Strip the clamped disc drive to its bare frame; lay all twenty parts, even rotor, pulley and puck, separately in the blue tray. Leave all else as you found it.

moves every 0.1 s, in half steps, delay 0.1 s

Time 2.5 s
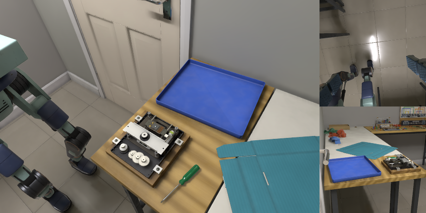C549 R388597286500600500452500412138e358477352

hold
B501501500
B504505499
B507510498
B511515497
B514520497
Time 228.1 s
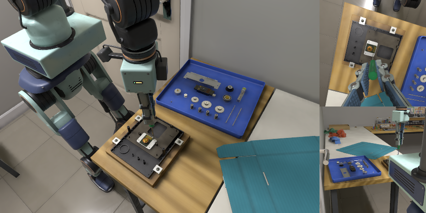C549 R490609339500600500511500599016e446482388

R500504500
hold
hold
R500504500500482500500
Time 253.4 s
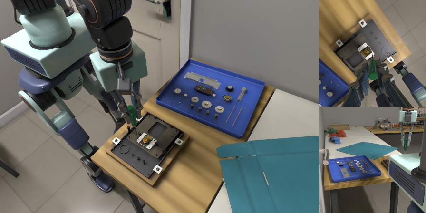C549 R478609340499600500409499459016e429478380

R500500500501622498500
R502502500502618500500
R500502498500616500500
R500502498500620500500
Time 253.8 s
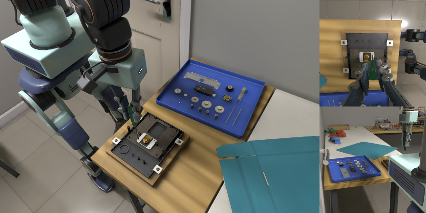C549 R478609340500600500411500545016e432478383

R500500500500622500500
R500500500500610500500
R500500500500570500500
hold
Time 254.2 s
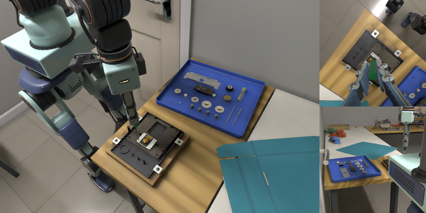C549 R478609339500600500478500597016e436478386

hold
R500500500500500500500
hold
R500500500500502500500
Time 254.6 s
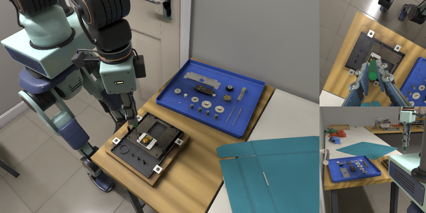C549 R478609339500600500489500599016e436478387

R500502500500512500500
R500504500500520500500
R500506502500516500500
hold
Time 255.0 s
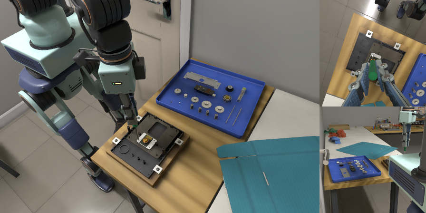C549 R478610339500600500499500600016e437478387

R500502500
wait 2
R500504500500482500500
R500506500500460500500
R500506500500428500500e488502482
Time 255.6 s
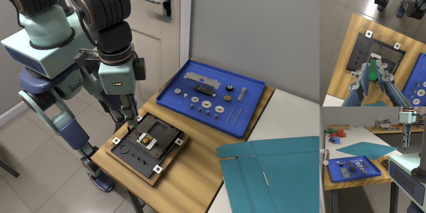C549 R478610339500600500495500600016e437479387

R500506500500398500500
R500506500500382500500
R500506500500380500500
R500506500500380500500
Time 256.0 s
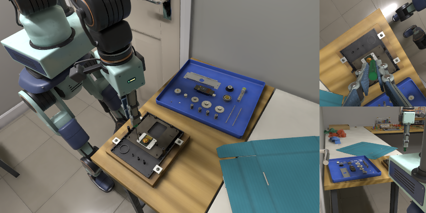C549 R478610340500600500433500574016e434478383

R500506500500380500500
R500506500500382500500e480504478
R500506500498378500500
R500506500500382500500
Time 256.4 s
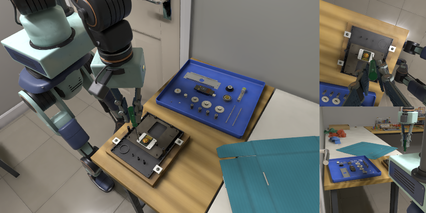C549 R478610340500600500400500495016e430479380

R500506500500382500500
R500506500500380500500
R498506500500380500500e476508471
R498506500500378502500
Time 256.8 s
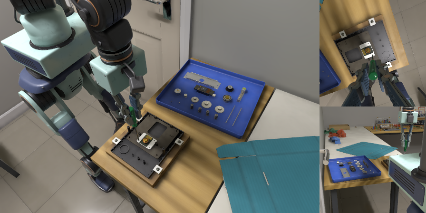C549 R478610340500600500440500420016e426479376

R498506500500380502500
R498506500500382500500
R500506500500380500500
R500506500500380502500e471518466
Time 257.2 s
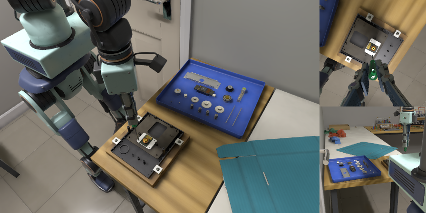C549 R478610340500600500524499403016e421481371

R500506500500380502500
R498506500502380500500
R498506500502380500500
R500506500500378500500
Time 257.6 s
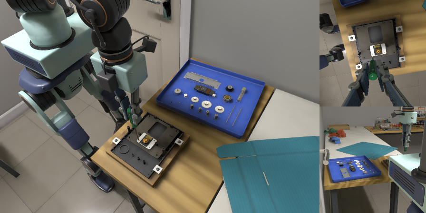C549 R478610340500600500590500457016e415484365

R500504500500390502500
R500498498500430500500
R498492499502482500500
R500490500500544500500e505490511
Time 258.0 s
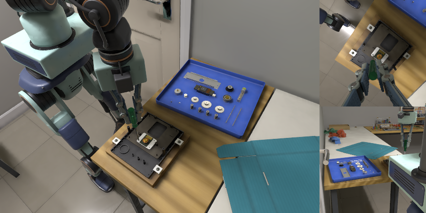C549 R478610339500600500596500529016e409488359

R500496502500594500500
R500500502500614500500
R500500500500618500500
R500498500500618500500
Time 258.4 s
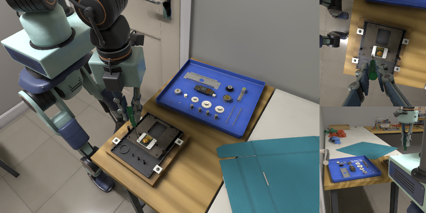C549 R478609340500600500596500473016e413485364

R500498500500618500500
R500500500500620500500
R500500500500620500500
R502500500500618500500e519492520
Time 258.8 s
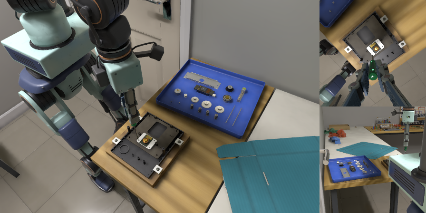C549 R478609340500600500539500408016e419481371

R500500500500618500500
R500500500500620500500
R500500500500620500500
R502498500500620500500
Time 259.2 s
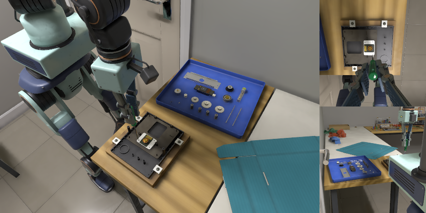C549 R478609340500600500454500411016e424479375

R500500500500622500500
R500500500500618500500
R500500500500618498500
R500500500500618498500e513498513
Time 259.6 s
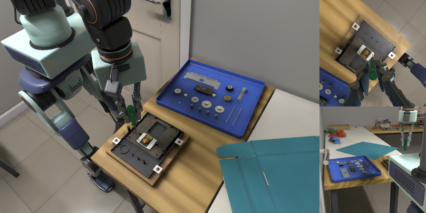C549 R478609340500600500402500481016e429479380

R500502500500620500500
R500502498500620500500
R500502500500618500500
R500500500500618500500
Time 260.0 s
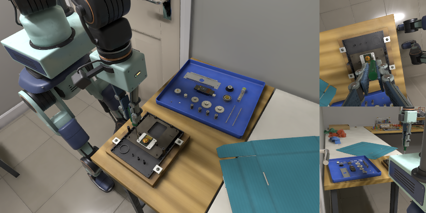C549 R478609339500600500424500565016e432478383

R500500500500610500500
R500500500500570500500
R500500500500526500500
hold
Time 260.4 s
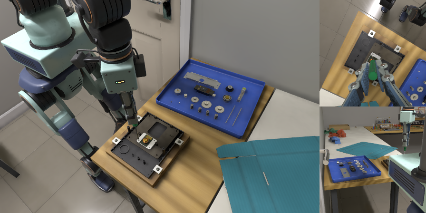C549 R478609339500600500488500599016e435478386

hold
R500502500500512500500
R500504500500522500500
R500506500500516500500
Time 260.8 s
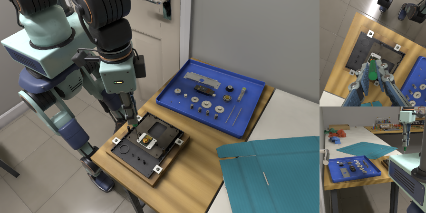C549 R478609339500600500494500600016e436478386

R500506500500506500500
hold
R500502500
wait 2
R500504500500482500500e492502492
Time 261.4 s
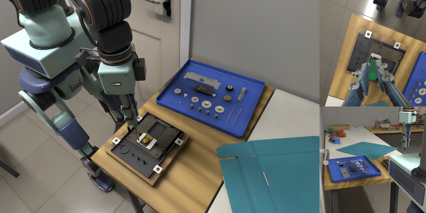C549 R478610339500600500501500600016e437478386

R500506500500460500500
R500506500500426500500
R500506500500396500500
R500506500500382500500
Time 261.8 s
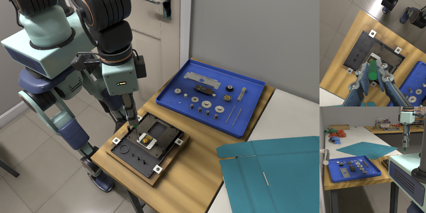C549 R478610339500600500472500596016e435479385

R500506500500380500500
R500506500500382500500
R500506500500382500500e480504476
R500506500500378500500
